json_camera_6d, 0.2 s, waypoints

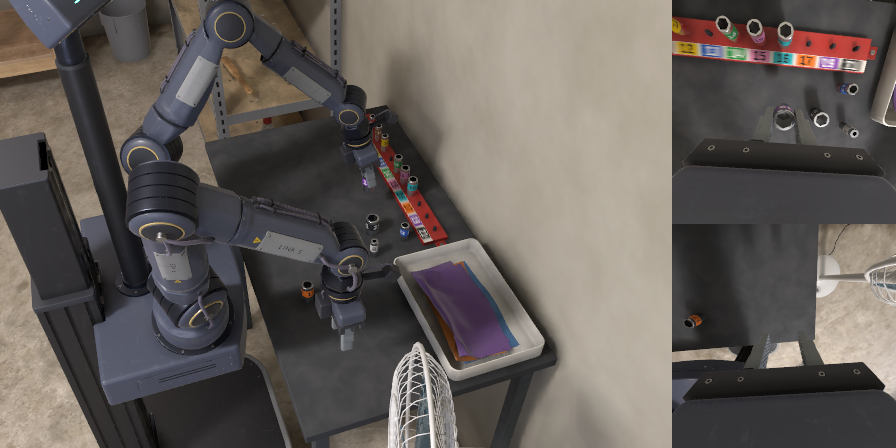R 11 199 1300, 0 71 70, 32 67 -68, 40. L 78 -111 1700, 21 64 74, 33 66 -67, 27. Base. Camera 1225, 0 -71 -70
{"right": {"position": [0.011, 0.199, 1.300], "rotation": [0.948, -0.223, 0.226, 0.317, 0.665, -0.676], "gripper": 0.040}, "left": {"position": [0.078, -0.111, 1.700], "rotation": [0.921, -0.384, 0.071, 0.329, 0.664, -0.672], "gripper": 0.027}, "base": [0.000, 0.000, 0.000]}

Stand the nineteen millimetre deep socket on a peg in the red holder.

{"right": {"position": [0.011, 0.199, 1.300], "rotation": [0.948, -0.223, 0.226, 0.317, 0.666, -0.675], "gripper": 0.040}, "left": {"position": [0.115, -0.103, 1.692], "rotation": [0.920, -0.386, 0.067, 0.328, 0.663, -0.673], "gripper": 0.017}, "base": [0.000, 0.000, -0.001]}
